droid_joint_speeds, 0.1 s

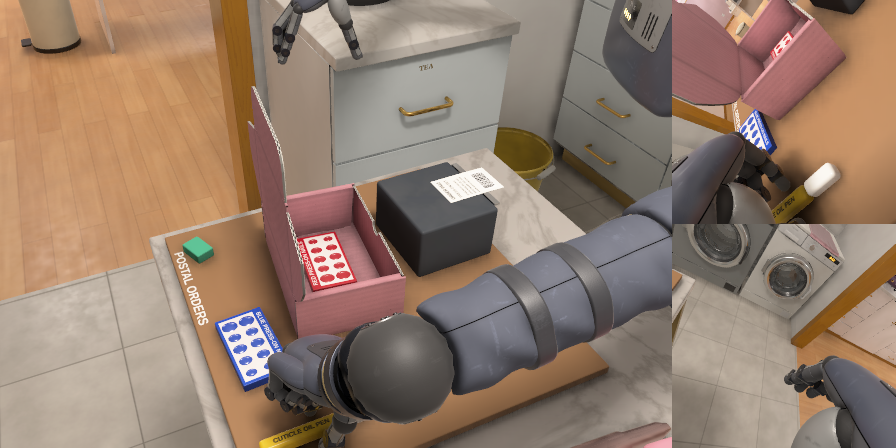R joints 81 27 -69 100 -130 93 -116, 591 -71 148, 0 0 -100, 100 0 0, 96, tips 15 -12 123, 21 106 124, 4 106 125, -13 107 122, -28 104 102. L joints 82 56 -91 37 132 -74 -101, 615 516 27, 20 7 -98, -34 94 0, 16, tips 15 -25 125, 15 -69 125, 6 -44 75, -10 -40 66, -21 -39 59. Torso joints 628. Base. Camera 607 882 574, -3 -78 -63, -100 5 -2

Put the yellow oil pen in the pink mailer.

[0.00, 0.00, 0.00, 0.00, 0.00, 0.00, 0.00, 0.00, 0.000, 0.000, 0.000, 0.000, 0.000, 0.000, 0.000, 0.000, 0.000, 0.000, 0.000, 0.000, 0.000, 0.000, 0.000, 0.00, -0.01, 0.00, -0.01, 0.00, 0.00, 0.00, 0.92, 0.001, -0.010, 0.000, 0.000, 0.010, 0.000, 0.000, 0.000, 0.000, 0.000, 0.000, 0.000, 0.000, 0.000, 0.000, 0.000, 0.000, 0.000, 0.00]
